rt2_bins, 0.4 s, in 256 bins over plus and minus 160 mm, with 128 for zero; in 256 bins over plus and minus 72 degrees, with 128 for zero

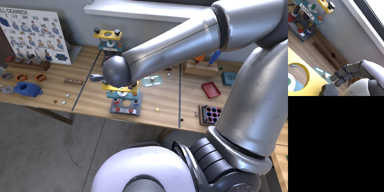R 376 11 233, -1 0 -100, 93 -36 -1, 43, tips 12 12 105, 20 67 105, 6 67 106, -8 34 55. Base. Head -6 63. Camera 113 -7 615, 45 -5 -89, -10 -99 0

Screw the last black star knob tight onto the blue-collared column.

0 127 128 128 128 128 211 120 128 128 128 128 128 128 128 128 128 128 128 128 128 128 128 128 128
